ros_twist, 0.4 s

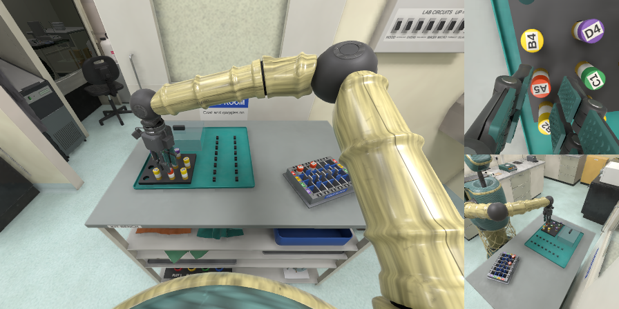R 545 336 98, 0 0 -100, 97 -25 0, 30. Head 11 42. Camera 133 16 553, 73 14 -66, 19 -98 0

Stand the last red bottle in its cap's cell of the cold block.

twist: {linear: {x: -0.002, y: -0.001, z: -0.023}, angular: {x: 0.00, y: 0.00, z: 0.00}}
gripper: {position: 0.030}
head: {pan: 0.00, tilt: 0.00}
